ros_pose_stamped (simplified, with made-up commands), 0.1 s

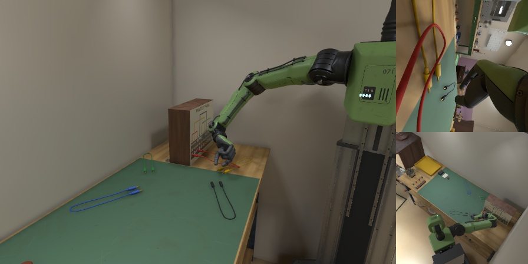R 299 -455 63, 85 24 -46, -23 97 8, 9, tips 15 29 124, 15 64 126, 7 43 74, -10 40 66. Base. Camera 1009 166 478, -65 -70 -28, -73 68 1
pose: {position: {x: 0.2989, y: -0.4552, z: 0.0634}, orientation: {x: -0.079, y: 0.852, z: 0.095, w: 0.509}}
gripper: {position: 0.0092}
thumb: {thumb_x: 0.0153, thumb_y: 0.0294, thumb_z: 0.1240}
index: {index_x: 0.0151, index_y: 0.0640, index_z: 0.1255}
middle: {middle_x: 0.0065, middle_y: 0.0433, middle_z: 0.0745}
ring: {ring_x: -0.0100, ring_y: 0.0405, ring_z: 0.0662}
base: {forward: 0.0000, left: 0.0000, turn_left: 0.000}

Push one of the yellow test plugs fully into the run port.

pose: {position: {x: 0.2742, y: -0.4620, z: 0.0754}, orientation: {x: -0.088, y: 0.865, z: 0.144, w: 0.472}}
gripper: {position: 0.0095}
thumb: {thumb_x: 0.0149, thumb_y: 0.0292, thumb_z: 0.1241}
index: {index_x: 0.0149, index_y: 0.0640, index_z: 0.1254}
middle: {middle_x: 0.0057, middle_y: 0.0434, middle_z: 0.0740}
ring: {ring_x: -0.0100, ring_y: 0.0402, ring_z: 0.0659}
